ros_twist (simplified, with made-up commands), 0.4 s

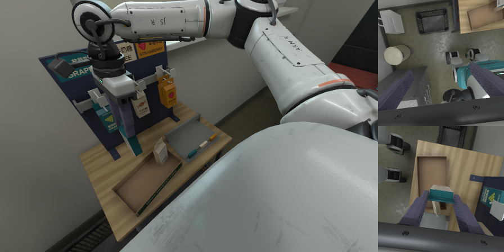R 474 -116 305, 0 14 -99, 100 2 0, 55. L 257 270 626, 0 0 -100, 0 -100 0, 128. Base. Head -44 47. Camera 128 -55 620, 50 -47 -73, -69 -72 0

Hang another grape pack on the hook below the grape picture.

right_twist: {linear: {x: 0.017, y: 0.015, z: 0.003}, angular: {x: 0.01, y: 0.01, z: -1.80}}
right_gripper: {position: 0.053}
left_twist: {linear: {x: 0.000, y: 0.000, z: 0.000}, angular: {x: 0.00, y: 0.00, z: 0.00}}
left_gripper: {position: 0.128}
cmd_vel: {linear: {x: 0.000, y: 0.000}, angular: {z: 0.000}}
head: {pan: 0.00, tilt: 0.00}
